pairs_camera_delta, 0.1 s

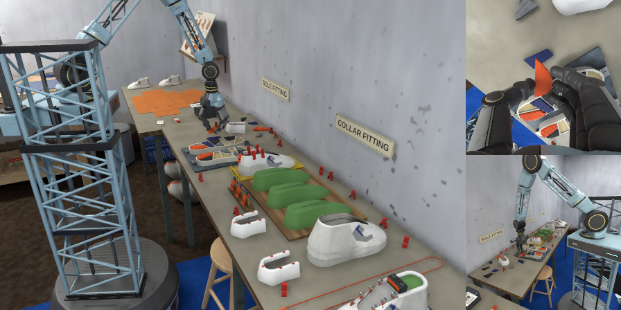R -93 -137 1737, 3 90 44, 96 10 -26, 32, tips 0 -27 175, 30 21 177, 0 28 179, -30 22 177. Base. Camera 717, -3 -90 -44

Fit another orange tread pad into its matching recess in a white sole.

position x=+44 y=+15 z=-37 rotation rx=-0.5 ry=-15.7 rz=-7.6 grip=-15 thumb thumb_x=+0 thumb_y=+4 thumb_z=-1 index index_x=+0 index_y=+0 index_z=+0 middle middle_x=+0 middle_y=-6 middle_z=-1 ring ring_x=+0 ring_y=+0 ring_z=+0 | base forward=+0 left=+0 turn_left=+0.0
